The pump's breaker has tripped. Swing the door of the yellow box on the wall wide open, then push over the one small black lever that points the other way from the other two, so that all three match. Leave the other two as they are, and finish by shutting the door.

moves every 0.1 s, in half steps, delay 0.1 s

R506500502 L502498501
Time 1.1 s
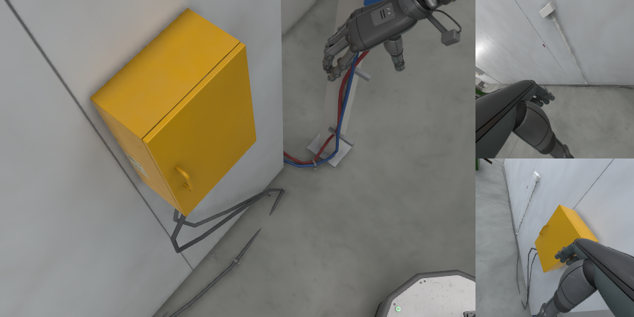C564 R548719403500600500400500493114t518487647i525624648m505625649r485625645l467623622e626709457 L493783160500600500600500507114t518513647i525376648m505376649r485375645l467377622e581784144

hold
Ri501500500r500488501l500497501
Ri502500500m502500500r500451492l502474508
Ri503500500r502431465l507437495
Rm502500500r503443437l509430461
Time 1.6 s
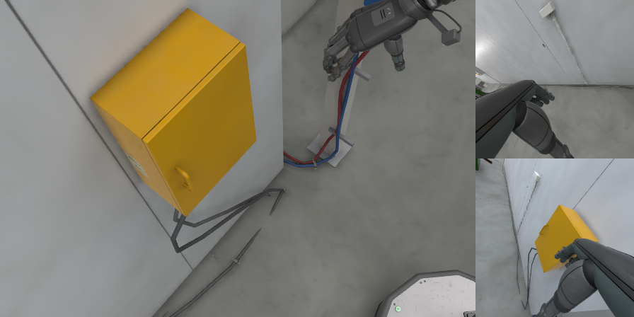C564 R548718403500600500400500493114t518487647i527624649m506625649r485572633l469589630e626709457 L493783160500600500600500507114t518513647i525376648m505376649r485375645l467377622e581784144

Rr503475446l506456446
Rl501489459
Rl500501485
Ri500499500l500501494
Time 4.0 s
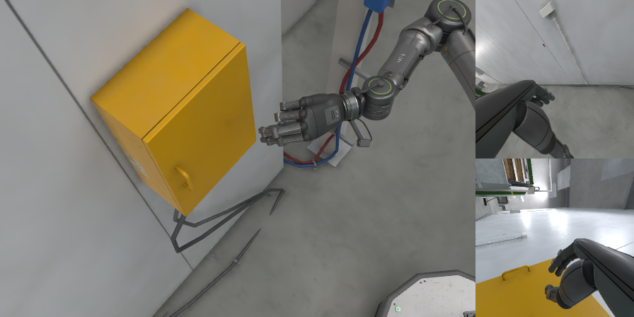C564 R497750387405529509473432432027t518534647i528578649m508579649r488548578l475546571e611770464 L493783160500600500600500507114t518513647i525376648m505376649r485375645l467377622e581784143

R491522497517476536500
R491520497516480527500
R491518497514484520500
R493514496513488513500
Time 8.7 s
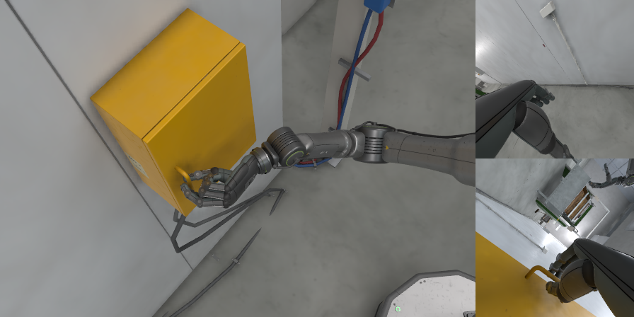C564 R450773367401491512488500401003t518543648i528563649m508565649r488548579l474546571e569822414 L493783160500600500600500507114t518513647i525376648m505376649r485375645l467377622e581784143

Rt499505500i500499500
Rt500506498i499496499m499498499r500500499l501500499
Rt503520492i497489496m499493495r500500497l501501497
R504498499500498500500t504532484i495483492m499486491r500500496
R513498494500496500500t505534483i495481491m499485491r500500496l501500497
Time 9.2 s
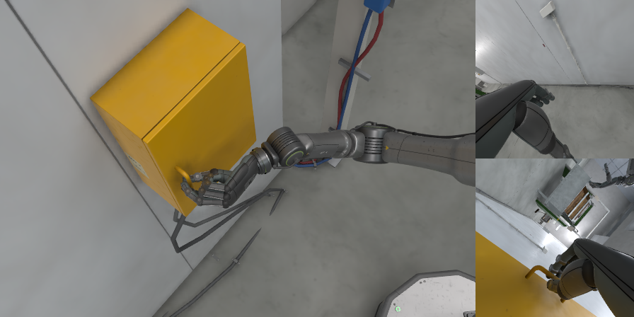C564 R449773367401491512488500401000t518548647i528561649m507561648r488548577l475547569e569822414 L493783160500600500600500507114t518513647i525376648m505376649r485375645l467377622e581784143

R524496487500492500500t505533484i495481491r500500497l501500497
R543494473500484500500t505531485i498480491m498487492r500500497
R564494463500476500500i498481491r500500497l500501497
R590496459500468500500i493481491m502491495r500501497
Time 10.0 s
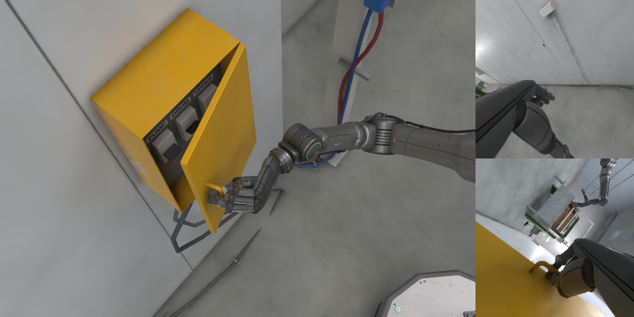C564 R470772357401491487513500401000t518557644i530559649m504552643r489549569l474549562e580821426 L493783160500600500600500507114t518513647i525376648m505376649r485375645l467377622e581784143

R647498496500456500500t505525486r499501498
R639498508500460500500i492481491r499502499
R626498516500464500500t504525486
R614498525499466502500i492480490r500501499
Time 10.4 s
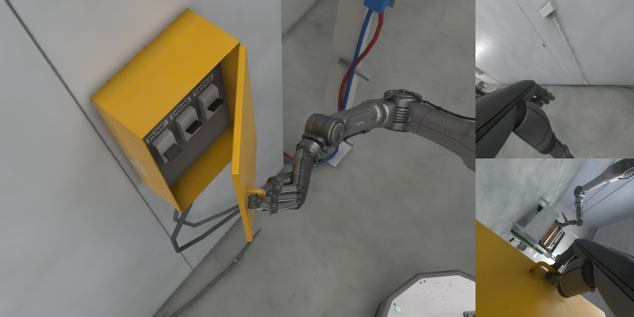C564 R493772355407492464536500407000t519557644i531559649m505551643r488550567l474550561e595812442 L493783160500600500600500507114t518513647i525376648m505376649r485375645l467377622e581784143

R604500529499470502500t504526486
R598498536499472502500t505526486
R593496538501472503500t505526486
R591496544501472503500
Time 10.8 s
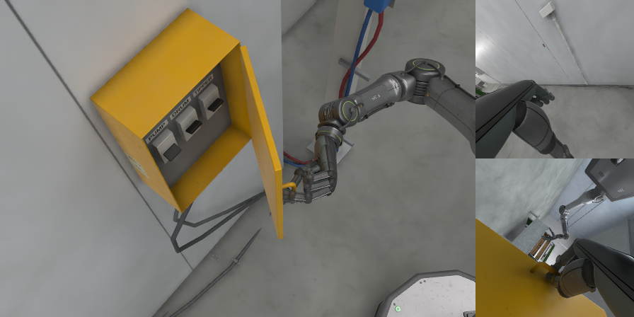C564 R511773360416492447553499415000t518556644i528560649m505551643r488551566l474550560e609798455 L493783160500600500600500507114t518513647i525376648m505376649r485375645l467377622e581784143

R590496552499472504500
R591496561499472504500
R595496575499470504500
R598496591499466502500
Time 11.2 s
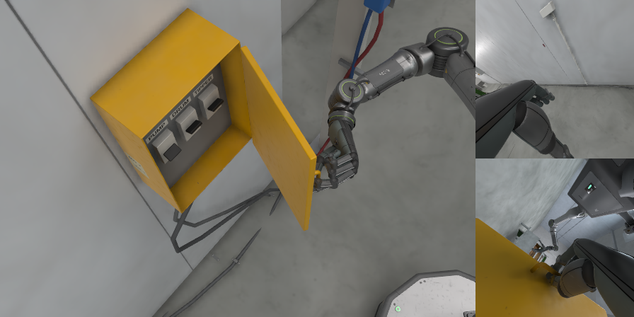C564 R524773367425492434566499425000t518556645i528561649m505551643r488551566l474550560e620778464 L493783160500600500600500507114t518513647i525376648m505376649r485375645l467377622e581784143

R597496605499462502500
R590496613497462503500
R575496613497464503500
R561496606497470503500t506524487i495480490
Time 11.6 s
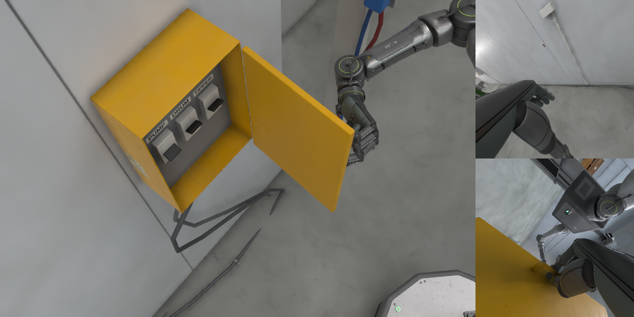C564 R540773382441492420581499441000t518556645i528561649m505551643r488551566l474550560e627757467 L493783160500600500600500507114t518513647i525376648m505376649r485375645l467377622e581784143

R544496587499476502500t503511495i498491496m501498498
R528496565499484502500t499500500i499500500m500500499
R518496540499490502500t499499500i499501500m500501500
R510496520
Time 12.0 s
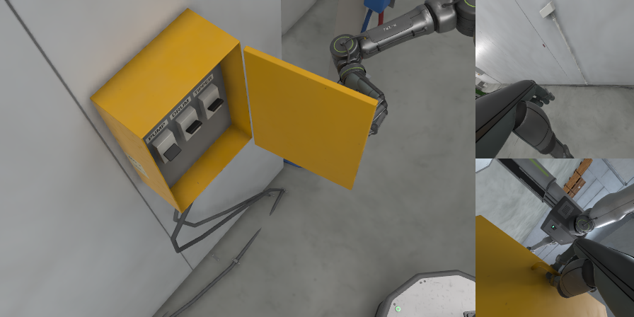C564 R547773395453492412588499453000t518556645i528562650m504553644r488551566l474550560e628753467 L493783160500600500600500507114t518513647i525376648m505376649r485375645l467377622e581784144

Rt500498500i499501500
Rt500495501i499502500m499504501r500499502l500499502
Rt500489502i500508499m499510502r500497503
Rt499482503i501514500m499515504r500498507l501498506
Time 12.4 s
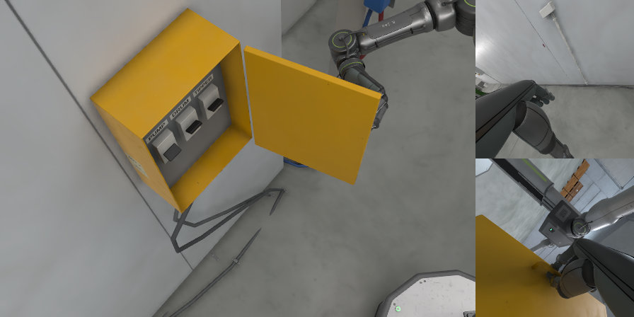C564 R548773397454492412589499454000t518556644i528564649m504554644r488550568l474549561e628753468 L493783160500600500600500507114t518513647i525376648m505376649r485375645l467377622e581784144

Rt499480504i501516500m500517505r500499505l501499504
Rt499489502i500509500m501512503
Ri500502500m503507502r500500502l500500502
R505498504i500497500r500500502
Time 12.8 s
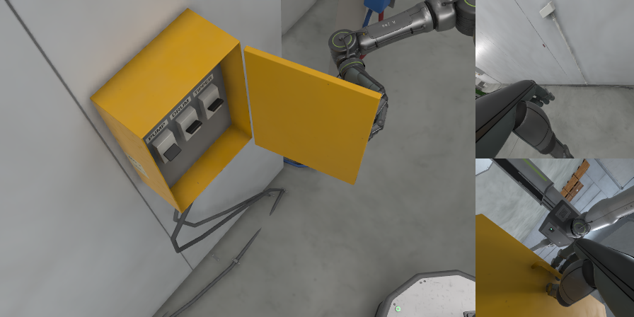C564 R548772397454491412589499454021t517537647i528579649m504572649r488548573l474548566e628753468 L493783160500600500600500507114t518513647i525376648m505376649r485375645l467377622e581784144

R513500517i500496500m502502500r500500502l500500502
R522500533m501501500r500500502l500500502
R532502549r500500502
R538504555499500502500r500500503l501500502
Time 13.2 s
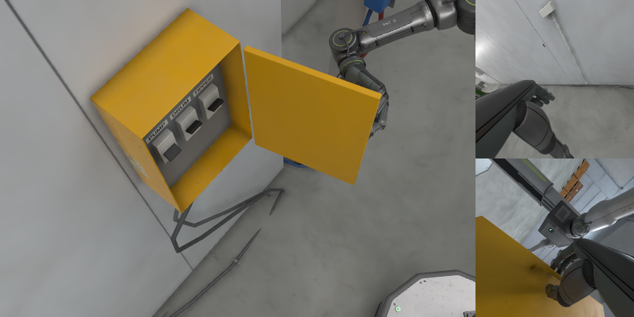C564 R549773400454491412589499454021t517536648i528575649m507575649r488548576l474547569e629748467 L493783160500600500600500507114t518513647i525376648m505376649r485375645l467377622e581784143

R544506551493500502500
R546512537485502501500t501501500i500498500m500497500l501499502
R548518514472506501500t501504500i500496500m500495500l500499501
R549524494462508500500i500496500m500495500
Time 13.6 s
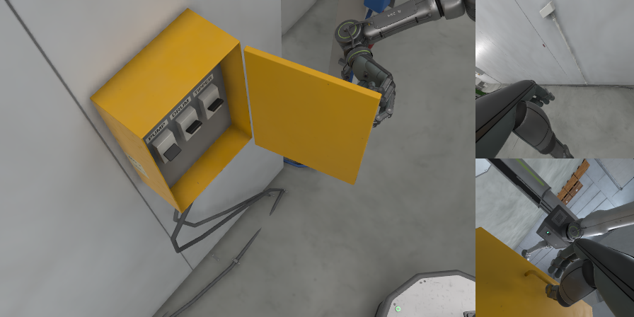C564 R555774408453487413588498453019t518537648i528574649m507573649r488548579l475547571e631742467 L493783160500600500600500507114t518513647i525376648m505376649r485375645l467377622e581784143

R550528477455510501500t500504500i500496500m500495500
R549528468451510500500t500503500i500496500m500495500
R545528461449512500500t500503500i500495500m500495499
R540524457449512500500t500503500i500495500m500494499
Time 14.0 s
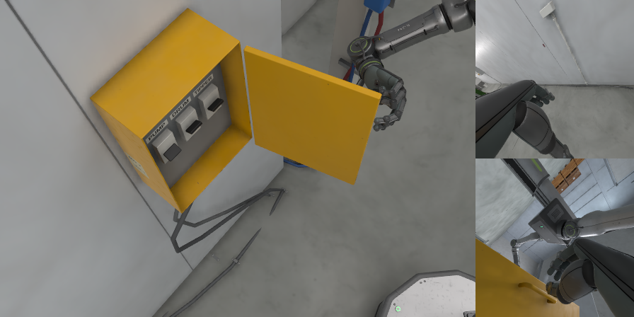C564 R562778405449467421586486450008t518542648i528569649m507567649r488548579l474546571e642762467 L493783160500600500600500507114t518513647i525376648m505376649r485375645l467377622e581784144

R536522451449512500500t500504500i500495500m500495500
R533520448449510500500i500495500
R528518444450510498500t500504500i500496500
R522516442451508496500t499504500
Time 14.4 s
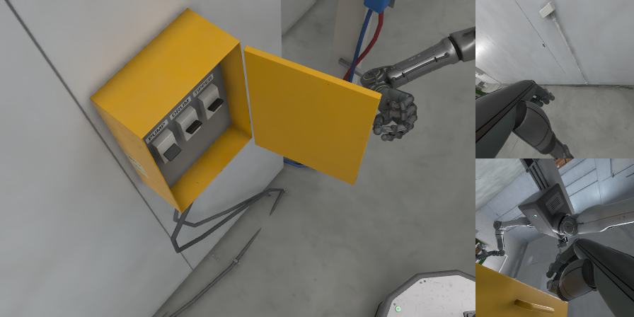C564 R568781397443444440582469451000t518546648i529562649m507561649r488548579l474546571e652788461 L493783160500600500600500507114t518513647i525376648m505376649r485375645l467377622e581784144

R517514438451508494500t499504500
R509512436451506494500t500503499i499497499m500498499
R500508432453506494500t502515494i497492497m500492496r500500497l501501498
R494504430454506493500t502521491i497489495m499489494r500500496l501501497
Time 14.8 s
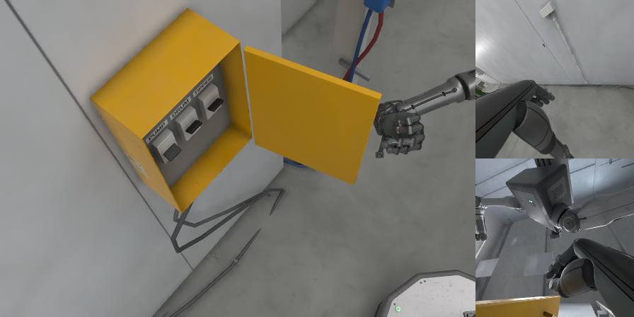C564 R569783388439432459579454459000t518550647i528560649m507560649r488548578l475547571e660816445 L493783160500600500600500507114t518513647i525376648m505376649r485375645l467377622e581784144

R484500429456506493500t501512496i498494498m499494497l501501497
R477496431456506491500t500503499i500498499m500499499r500500497l501500497
R468494432456508491500t501500500i500499500m501500500r500500497l500500497
R459490435457512489500t500500499i500499500r500500497l500500497
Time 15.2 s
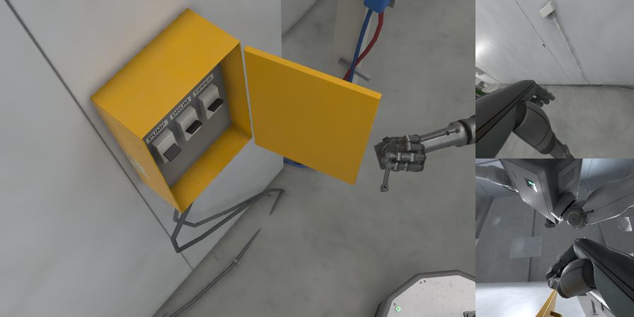C564 R567782379435427477576443468000t518550647i528560649m507560648r488548574l475547567e661840419 L493783160500600500600500507114t518513647i525376648m505376649r485375645l467377622e581784144

R445492439458516488500m500499500r500501497l500501498
R429492442460520488500t500502499i499498499
R408498447460520488500t500503500r499501500
R387504455458518492500l500500501
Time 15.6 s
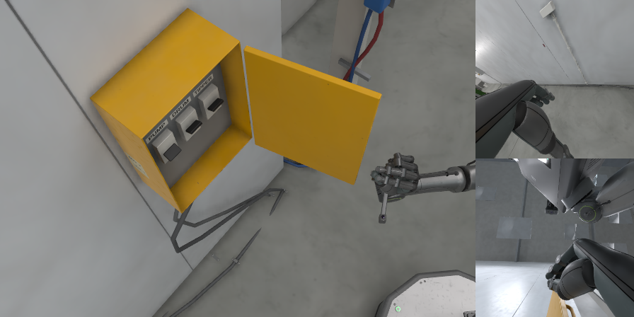C564 R557781370430429500569432476000t518548647i528560649m507560649r489549571l475548564e655856387 L493783160500600500600500507114t518513647i525376648m505376649r485375645l467377622e581784144

R369510468458510498500
R362516484461500510500
R360516501462490519500
R363512516462484525500
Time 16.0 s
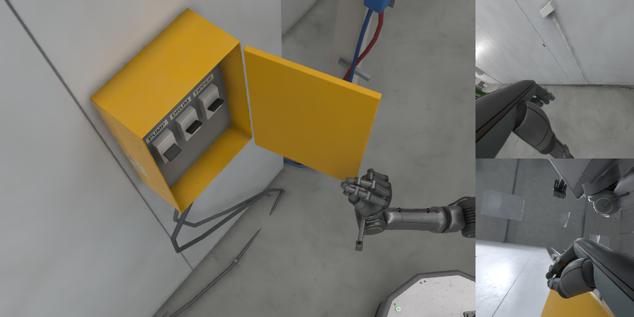C564 R537783366431430520569429489000t518549648i528560649m507560649r488549572l474548565e632861367 L493784160500600500600500507114t518513647i525376648m505376649r485375645l467377622e581784144

R368506528461482527500
R369500535459482522500
R371498538456482517500
R373494537452482509500
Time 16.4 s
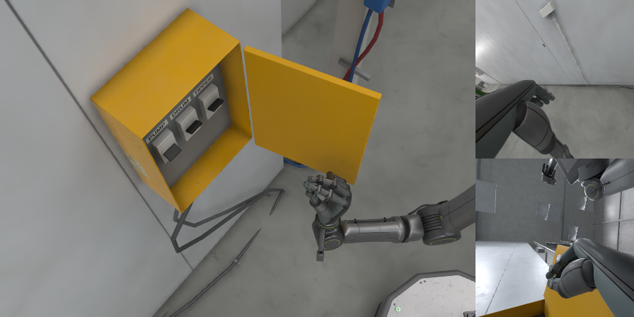C564 R516784370439426529579439511000t518549648i528560649m507560649r488549572l474548565e605857365 L493784160500600500600500507114t518513647i525376648m505376649r485375645l467377622e581784143

R378492530453480503500
R383492525450480498500
R390492519451480494500
R397492515450480491500
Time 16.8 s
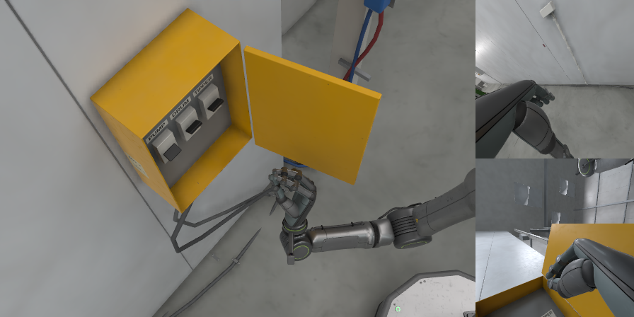C564 R494783375437434541577448537000t518549648i528560649m507560649r488549572l474548565e586851360 L493784160500600500600500507114t518513647i525376648m505376649r485375645l467377622e581784143

R405490512451480489500
R414490511451482489500
R423488509451482489500
R430488508449482489500
